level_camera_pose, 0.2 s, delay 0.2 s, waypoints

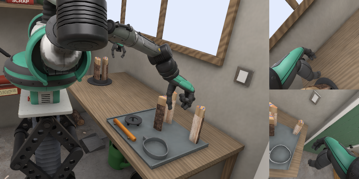R 196 345 722, 2 100 -2, 96 -1 29, 42, tips 15 18 125, 24 75 126, 7 75 125, -10 40 66, -21 39 60. L -82 397 1579, 2 100 3, -93 3 -36, 50, tips 16 -14 124, 24 -79 125, 7 -79 125, -10 -40 66, -21 -39 60. Base. Camera 643, 4 38 92, 99 -11 0
R549586430502600498596499529042t500500500i500500500m500500500r500500500l500500500 L480599645502600503407503464050t500500500i500500500m500500500r500500500l500500500 B500500500

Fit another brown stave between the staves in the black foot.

R549587430502600499595499530042l501500500 L480599645501600502407502463050 B520390471
